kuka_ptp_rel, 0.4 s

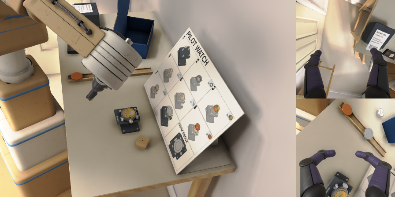R joints 60 79 -114 128 -18 -12 96, 217 -265 942, 18 52 -83, 92 22 33, 47, tips 0 -32 130, 0 32 131. L joints 109 44 -125 70 -74 20 -155, 444 448 1084, 0 0 -100, 0 -100 0, 126, tips 0 75 146, 0 -74 147. Torso joints 657. Base. Camera -158 -962 1693, 46 53 -71, 80 -59 8

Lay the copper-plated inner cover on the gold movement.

R: PTP_REL {A1 9.98, A2 -37.55, A3 0.65, A4 6.41, A5 -33.93, A6 -24.68, A7 35.91}
R: GRIP(47.5)
L: PTP_REL {A1 0.11, A2 0.22, A3 0.07, A4 0.36, A5 -0.03, A6 -0.16, A7 0.12}
